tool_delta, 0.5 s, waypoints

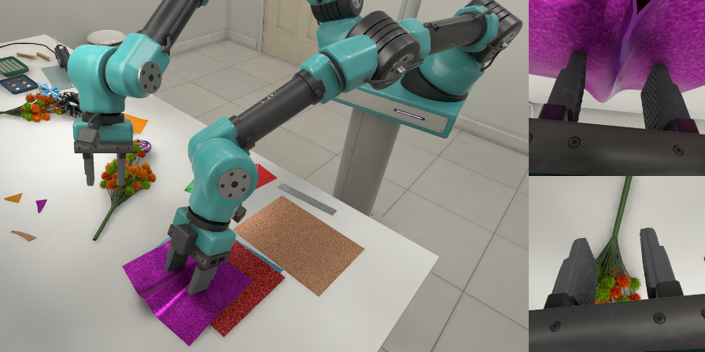R -265 452 543, -3 93 -36, -94 -15 -30, 40. L -94 522 386, -30 90 -32, 72 0 -69, 51. Camera 1286, 4 62 78, 100 -6 0

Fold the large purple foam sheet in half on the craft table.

R499500500 L501500504501500500486
